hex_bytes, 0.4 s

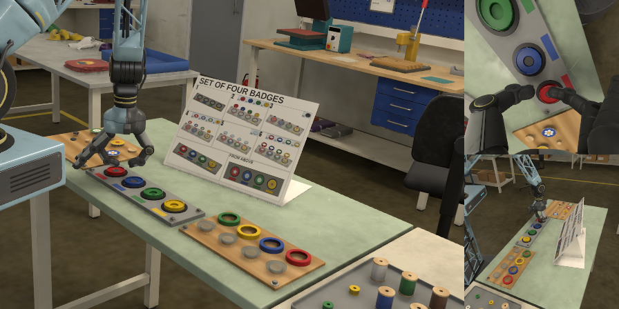R -254 576 1417, 0 100 0, -98 0 -19, 22, tips 0 -24 158, 30 125 157, 0 21 160, -30 122 159. Camera 615, 3 34 94, 100 -9 0

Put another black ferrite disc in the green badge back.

3CCA5D7FD7FD80F6EFDB1800800800800800800800800800800800800
